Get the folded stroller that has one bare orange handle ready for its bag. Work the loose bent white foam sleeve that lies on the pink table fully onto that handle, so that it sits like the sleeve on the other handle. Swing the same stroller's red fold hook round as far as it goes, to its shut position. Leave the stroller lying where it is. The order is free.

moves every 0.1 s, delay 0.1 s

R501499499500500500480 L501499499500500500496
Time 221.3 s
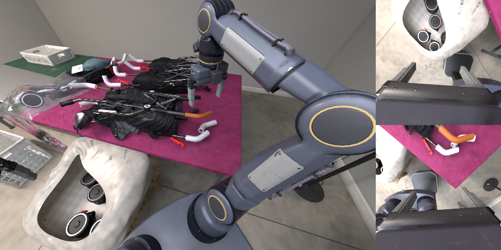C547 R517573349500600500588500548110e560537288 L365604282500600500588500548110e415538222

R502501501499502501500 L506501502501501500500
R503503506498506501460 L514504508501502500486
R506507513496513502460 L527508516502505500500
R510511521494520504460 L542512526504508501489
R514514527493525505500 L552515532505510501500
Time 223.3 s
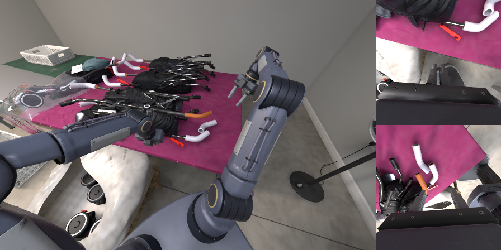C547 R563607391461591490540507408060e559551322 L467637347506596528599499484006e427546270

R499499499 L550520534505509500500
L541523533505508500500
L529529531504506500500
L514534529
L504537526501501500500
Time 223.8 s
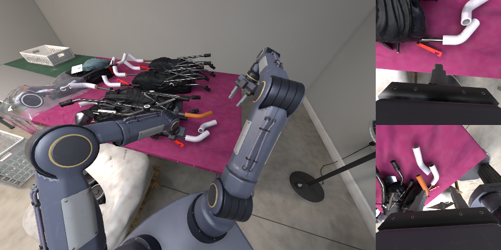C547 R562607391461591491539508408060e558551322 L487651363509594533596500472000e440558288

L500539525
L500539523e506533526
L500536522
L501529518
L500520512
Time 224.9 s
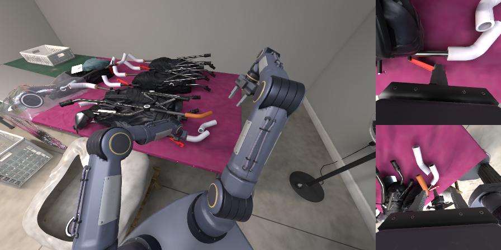C547 R562607391461591491539507408060e559550322 L488673377509594533596500472000e445577302

R499498497 L498498498
hold
hold
hold
R500499499 L501505500
L502512502
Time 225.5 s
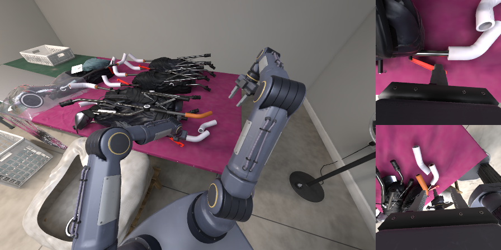C547 R562607390461592491539507408060e559550322 L488674377509594533596500472000e445577302

L503519503
L503521504
L501520500
L496516496
L489509486
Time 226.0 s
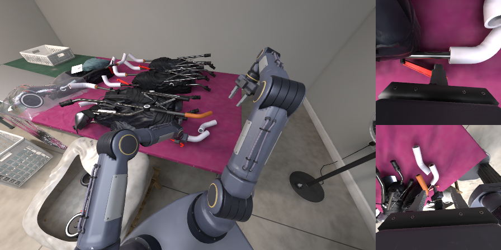C547 R562607390461591491539507408060e559550322 L488683378509594533596500472000e447583305

L481504478500499500500
L475502475
L473501477
L470501481
L468500486
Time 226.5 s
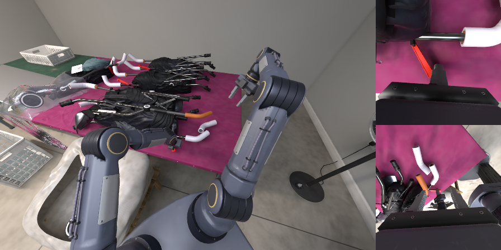C547 R562607390461591491539507408060e558550322 L477685369509594534596500473000e440575301

L468500492
L467499497
L467499503
L469498508
L471499512
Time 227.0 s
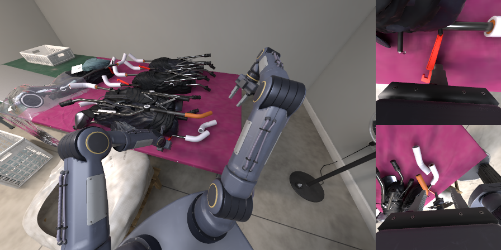C547 R562607390461591491539507408060e559550322 L462685368510594533596500473000e431574300

L476499513
L482499513e485512502
L487498513e489512503
L490498511
L493498509
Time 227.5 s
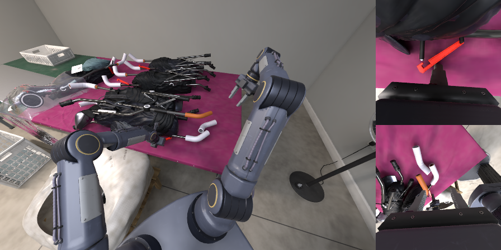C547 R563607390461591491539507408060e559550322 L452685375510594533596500473000e421580300

hold
L499498501
L499498500
hold
L499497499
L499492497
L498484495501500500510
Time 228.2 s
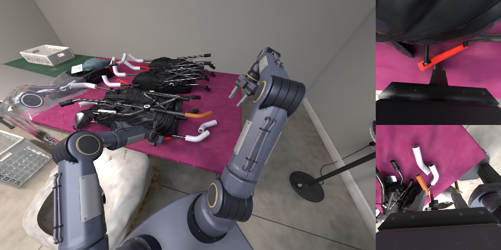C547 R563607390461591491539507408060e559550322 L452685376509594533596500473000e421580300

L498474490500500500506
L500465487500500500533
L512463490502499498500
L527466494505498495540
L545472500507496491540
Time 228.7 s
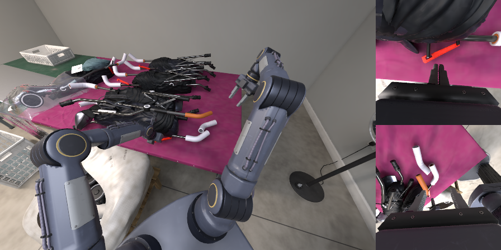C547 R563607390461591491539507408060e559550322 L453671372510593534596499473006e420571294

L557477505509495489533
L565481509511495488500
L564485511512496488500
L566490514512496488500
L565495518512497488500
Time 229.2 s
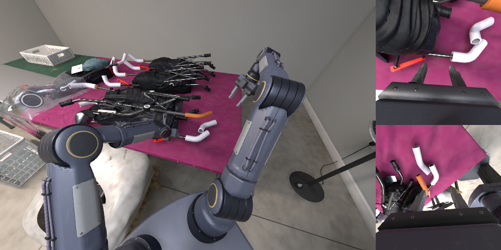C547 R563607390461591491539507408060e559550322 L481660376523583550597485480053e435564293

L563500520513498487500
L558504521513499488500
L548509521512500490500
L536514520509501493500
L523519519
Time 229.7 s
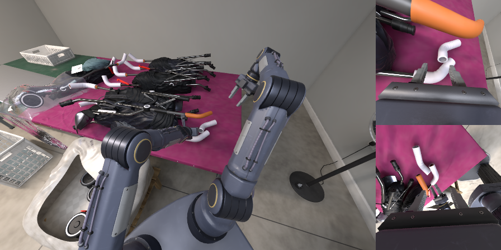C547 R562607390461592491539508408060e558550322 L514662388538563568592469477053e468573296

L514521517
L508517513
L505511507
L502504503
hold
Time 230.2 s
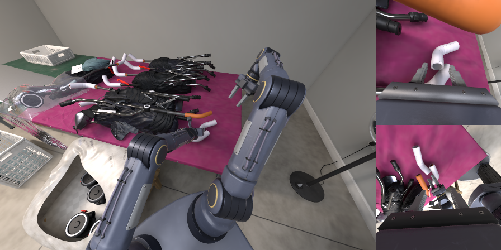C547 R562607390461592491539507408060e558550322 L521671395539561569592468476053e471584301

hold
hold
L503503504
L507508509
L510514514499500500500
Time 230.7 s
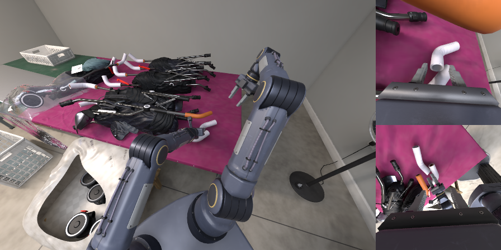C547 R562607390461591491539508408060e558550322 L522672396539561569592468476053e471585302

L511514516
L509513515499499500500
L507510512
L506507509
L503505506
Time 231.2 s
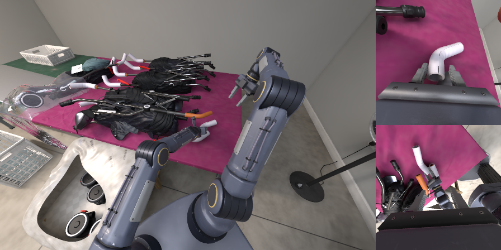C547 R562607390461592491539508408060e558550322 L527679405538562568592468477053e469602307

hold
L500500499
hold
L500499498500500500469
hold
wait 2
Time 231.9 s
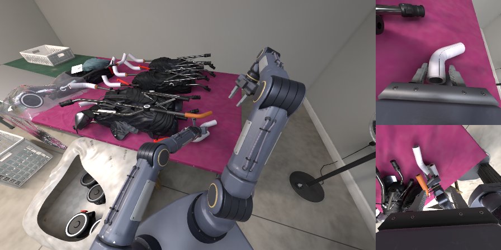C547 R562607390461591491539507408060e558550322 L528680405538562568592468477053e469604308

hold
L500498499
hold
hold
hold
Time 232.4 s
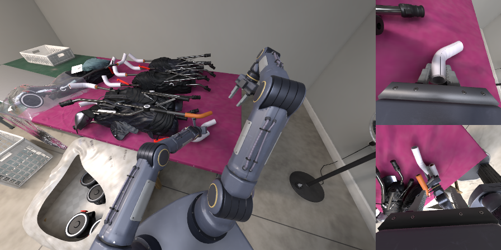C547 R562607390461591491539507408060e558550322 L528680406538562568592468477032e469604308

hold
hold
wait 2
L500499498500500500494
hold
hold
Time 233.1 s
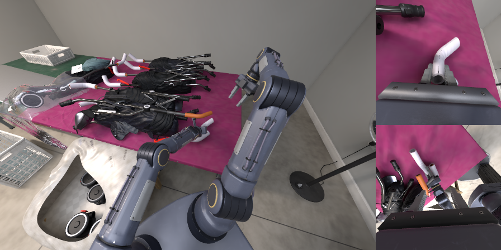C547 R562607390461591491539507408060e558550322 L528680405538562568592468477026e469604308

hold
hold
hold
L498494496
L497489493
L495481488
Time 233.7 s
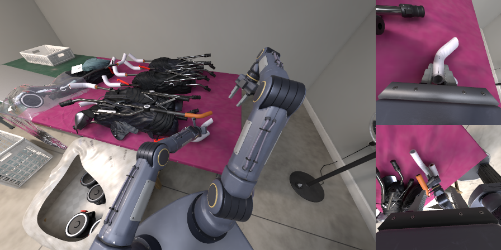C548 R562607390461591491539507408060e558550322 L527679405538562568592468477024e469603307

L492476484
L490470480
L490469475
L489468468
L488469462501501500500
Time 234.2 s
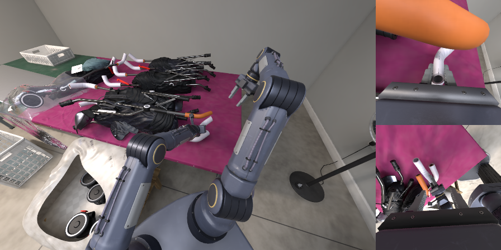C547 R562607390461591491539507408060e558550322 L523664393538562569592468477024e470579299

L490470461503502502500
L493473465505504506500e521465464
L500477475510508511500e533479465
L506480484516512516500e541492467
L510482492519514519500e546503469
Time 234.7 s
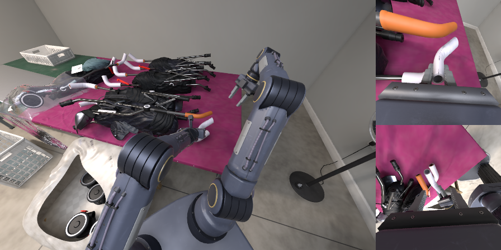C547 R562607390461591491539507408060e558550322 L520651379538558572592481466024e478564284

L512482494521515520500
L512483495521516521500
L512483496521516520500
L513483497522516521500
L513484499522515520500
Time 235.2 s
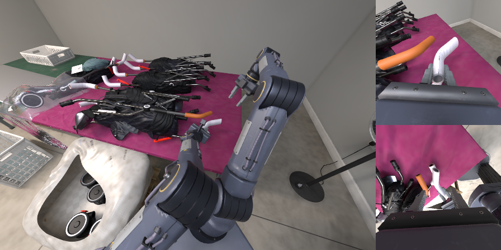C547 R562607390461592491539507408060e558550322 L527642377542543580574535443024e503570267

L513484501521515520500
L513485503520515520500e523528490
L514486505521516520500
L514487506521516520500
L514487507521516520500e508523505
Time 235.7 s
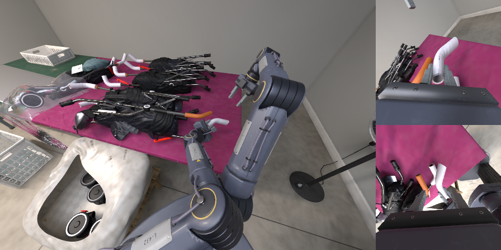C547 R562607391461592491539507408060e558550322 L534635379551530581541574447024e513581262

L515487507521515520500e499510510
L514487507521515520500e494503514
L513487507521515519500e492500515
L513488506520515519500e494504514
L512489505519514518500e493502513
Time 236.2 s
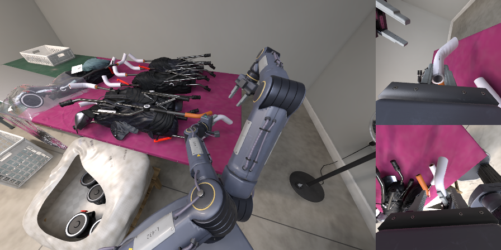C547 R562607390461592491539508408060e558550322 L542628384565521573493597478024e513587268

L508492503514511513500e494502511
L505493502509507509500e496502508
L502497500504503504500
hold
L500499498
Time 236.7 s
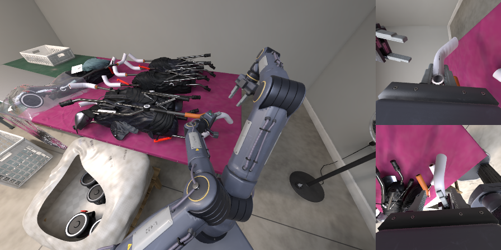C547 R562607390461591491539507408060e558550322 L545626385570521569477597494024e511587271

L500498499500500500500
hold
hold
R497508499497499499500
R493518499493497497500
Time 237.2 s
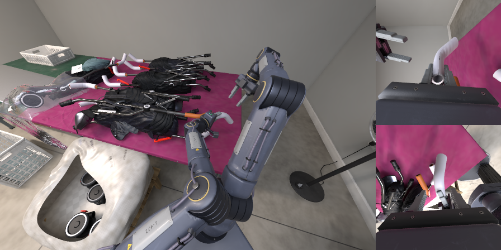C547 R562607390461592490539507408060e558550322 L545626385570521569477597494024e511587271

R489531500489495496500
R487538500487494495500
R487538498489495495500
R488534495492496496497
R490528491
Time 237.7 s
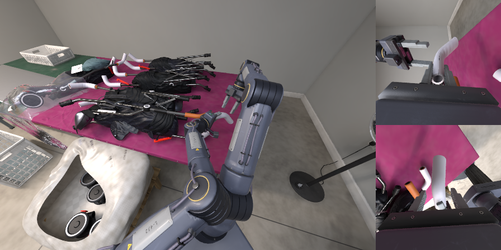C547 R556626390470590469547485413060e554558333 L545626385570521569477597494024e511587271

R491525490499499500496
R493519491
R495513494
R497506496
hold
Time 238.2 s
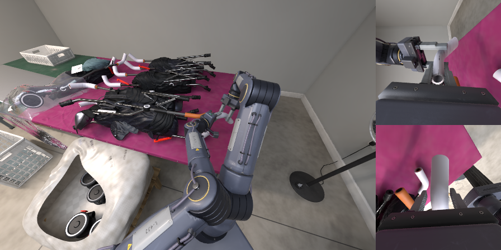C547 R553635387470590467548485414056e554558333 L545626385570521569477597494024e511587271

hold
R500499499500500500466
hold
hold
hold
hold
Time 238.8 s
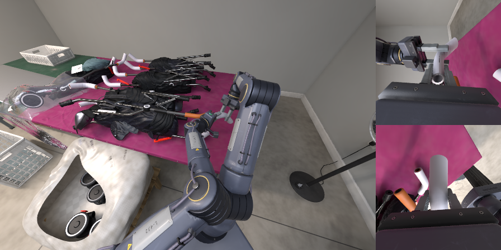C547 R553635387470590467548484414040e554558333 L545626385569521569477597494024e511587271

hold
R499499499501500500500
hold
hold
L500500498499500500497
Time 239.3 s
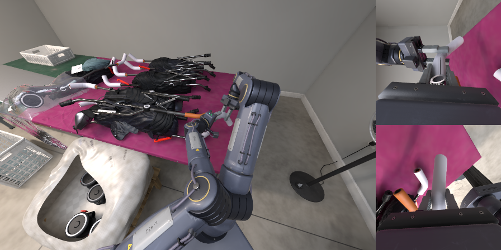C547 R553636387471590467548484414031e553558333 L545626385570520569477597495029e511588271

hold
L499500498499500499513
hold
L499499499
hold
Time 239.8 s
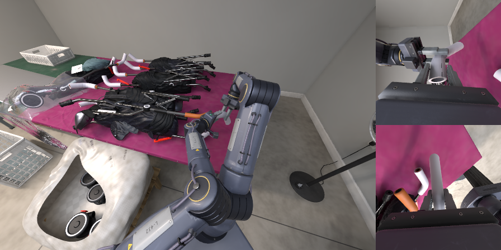C547 R553635387471590467548484414025e554558333 L545626385570520569477597495042e511588271

R500499498500500500496 L499499498500500500514
L497498496
L492496490500500500505
R499499499 L484494484
L476494481499499500500
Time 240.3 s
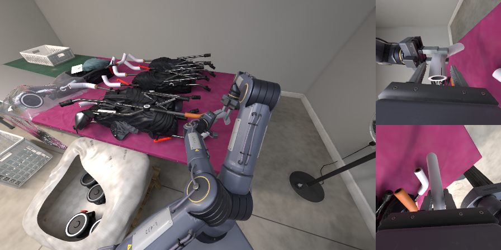C547 R553635387470590467548484414025e554558333 L543626384570520569477597494060e511586270

L468495483497498501500
R501500501503501501500 L460499491495495501500e495487497
R502501506506501504500 L451503503491492501500e490488506
R505503514512502508500 L446507512488490501500e484488514
R507506522519503512500 L443509518487489502500e480489519
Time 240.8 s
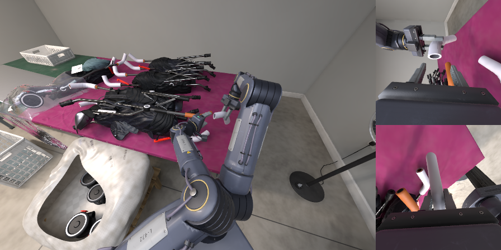C547 R554636389467590473548491413025e556558333 L523625379563528572477596483060e507578269

R509507528525504516500 L440510520486487502500e477491522
R510506532528504517500 L440510519486487502500e476492523
R509506533529504518500 L442510519486488502500e476495523
R508507533529504518500 L445510519487488502500e477500524
R506509532529504518500 L457511519489490502497e481505522
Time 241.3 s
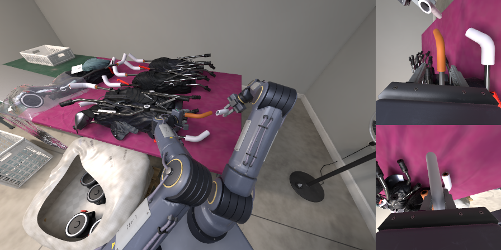C547 R558640405441580515537543418025e568561330 L493631390546549574481587455060e495574281

R505510531529505519500 L473512518492493501500e486510520
R502510530529505519500 L490513518496496500494
R501511528529504518500 L502514518
R499512526527504516500 L508514518500500500496
R497512524523504515500 L510514517
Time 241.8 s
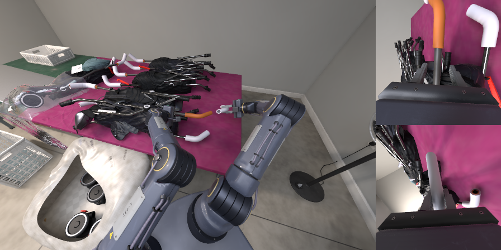C547 R560646421424539551511586450025e583579332 L484638400539556573484582445051e490581290

R492511521517503511500 L509510514
R488510517510502506500 L505507509
R487508513505501503500 L503503504
R489505508
R493502503 L500499499
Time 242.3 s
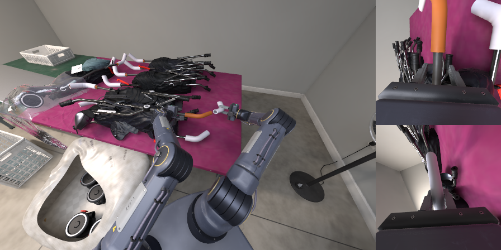C548 R555652431422516560496595470025e586592337 L488643406539557573484582445051e489586293

R497500500
hold
hold
hold
R497499497498499498500 L500499499500500500495
R495499495496497496500 L500499499500500500486
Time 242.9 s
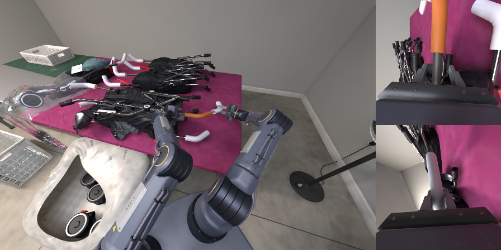C547 R554653432422516560496595470025e586593337 L488643406539556573484582445051e489586293

R493498493494495495500
R492498492493495495500 L499498499500500500477
R491497492495497497500 L500498499
R491497492498499498500 L500498499500500500487
R491496491
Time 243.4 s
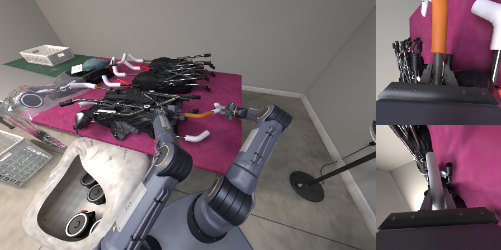C548 R550652429420527553505592461025e582586338 L488643406539557573484582445023e489586293

R491496491 L500499498501500500495
R491496492
R491496492 L500500498500500500490
R491495492 L500500498500501500490
R491495492
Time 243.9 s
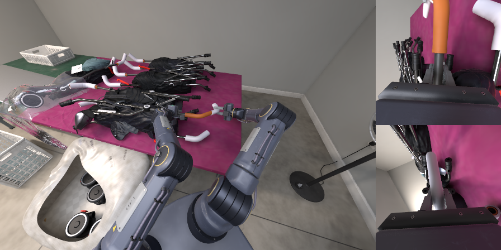C547 R546651425420528553506592461025e582583336 L488642407539556573485582445020e489586293

R491496492 L500500498500501501500
R492496492
R493496493
R495497494
hold
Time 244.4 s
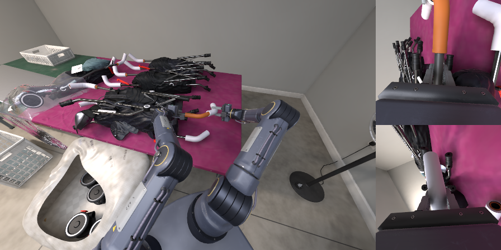C547 R542650422420528553506592461035e581579334 L488642407539556573485582445020e489586293

hold
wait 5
R501498499
hold
hold
R498497496499499499500
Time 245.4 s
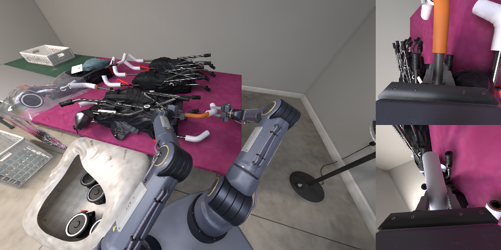C547 R542650422420528553506592461039e582579334 L488642407539556573485582445020e489585293

R496496493498498497500
R492494489498497495500
R489493486497497494500
R489493485498500495500
R489494486498503497500
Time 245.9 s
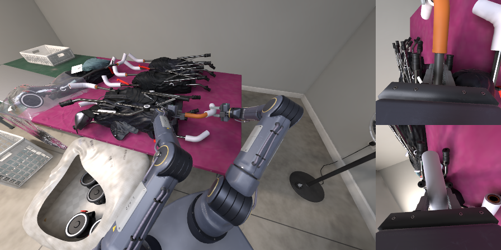C547 R538648417422537551515590458039e578571331 L488642407539556573485582444020e489585293

R490495487499505498500
R490495487499506498500
R491495488500507498500
R491495489500507498500
R492496490500508498500
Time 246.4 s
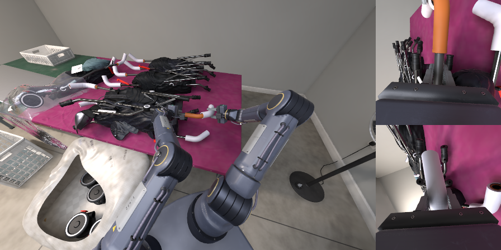C547 R534646412429540558514589456039e577565326 L488642407539556573485582444020e489586293

R493495490499509497500
R494496491499510497500
R494495492500510497500
R495495493500509497500
R494495493500507498500
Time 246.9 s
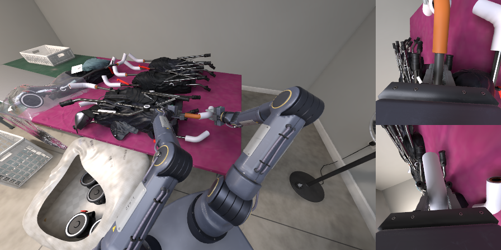C547 R532645409443545569511587452039e574558320 L488642406539556573485582444020e488585293

R493494493500505499500
R492494494500503500500
hold
hold
R494494496
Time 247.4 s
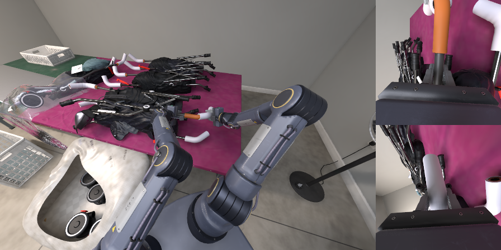C547 R531646408448546571510587451039e573556319 L487642405539556573485582444020e488585292

R496495495501500501500
R499495494501499501500
R504496494
R506497493500499501500
R507496492500500500500 L499499502
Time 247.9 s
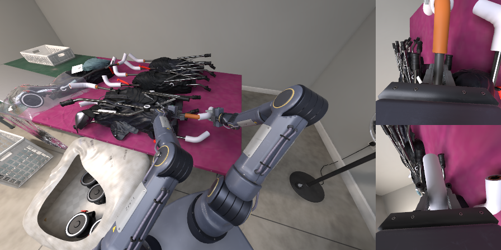C547 R532645407447546572511587452039e574556318 L488642406539557572485582444020e489585292

R507496490500503499500 L500499503
R507495489500505498500 L500499503
R505494489500506498500
R503494489500506498500
R502494489500506498500 L498500506
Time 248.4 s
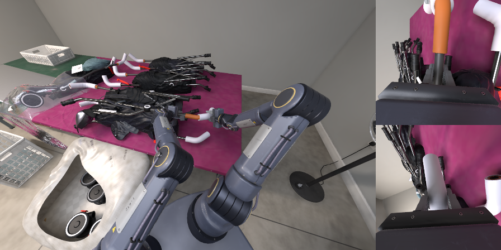C547 R532645405453547575510587451039e572554317 L488642405540557572485582444020e490584292

R501494490
R502495491500502499500
hold
hold
R502494492501502499500 L499500509
